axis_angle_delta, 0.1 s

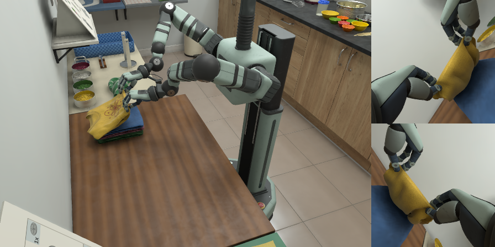R 565 -147 160, 58 8 -81, 79 21 58, 0, tips 16 39 102, 18 52 106, 5 48 106, -11 41 103. L 568 -14 156, 57 -9 -82, -78 24 -57, 0, tips 17 -37 103, 17 -49 106, 8 -47 106, -11 -40 102. Base. Camera 686 1022 835, -27 -75 -60, -94 34 0

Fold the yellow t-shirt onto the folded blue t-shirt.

right position: -1.0 0.0 -1.4; rotation: 0.16 -0.99 0.04 1.0; thumb: 0.2 2.8 -1.8; index: -0.2 -2.5 -1.2; middle: -0.1 -1.3 -0.7; ring: 0.0 0.0 0.0
left position: -1.1 0.1 -1.4; rotation: -0.04 -0.99 -0.15 0.6; thumb: 0.1 -3.0 -1.9; index: -0.1 2.4 -1.2; middle: -0.3 1.3 -0.7; ring: 0.0 0.0 0.0
base: 0.0 0.0 0.0
